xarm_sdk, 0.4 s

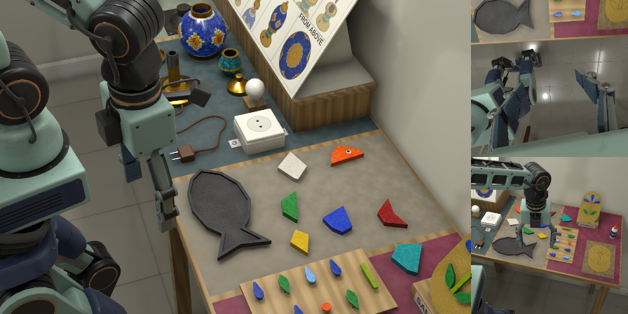R 129 -313 271, 0 0 -100, 0 -100 0, 99. Camera -96 -925 959, 37 62 -69, 86 -52 0
arm.set_servo_cartesian([129.4, -313.4, 271.2, -179.9, -0.1, 0.2])
arm.set_gripper_position(611)

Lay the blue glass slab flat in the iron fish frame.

arm.set_servo_cartesian([187.0, -315.4, 238.6, -179.9, -0.1, 0.7])
arm.set_gripper_position(384)
